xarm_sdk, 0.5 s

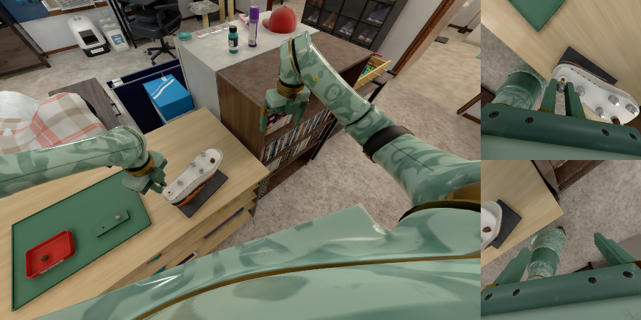R 441 -269 314, 0 0 -100, 0 -100 0, 110. L 393 148 209, 0 0 -100, 79 -61 0, 15. Base. Camera 91 -22 711, 53 -17 -83, -31 -95 0
right.set_servo_cartesian([440.6, -269.1, 313.7, 180.0, 0.0, 0.0])
right.set_gripper_position(850)
left.set_servo_cartesian([393.3, 148.4, 209.1, -179.9, 0.1, 52.5])
left.set_gripper_position(118)
base.move(0.0, 0.0, 0.0)

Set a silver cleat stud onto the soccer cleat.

right.set_servo_cartesian([440.6, -268.9, 313.7, 180.0, 0.0, 0.0])
left.set_servo_cartesian([393.6, 137.9, 205.7, -179.8, 0.1, 55.5])
left.set_gripper_position(0)
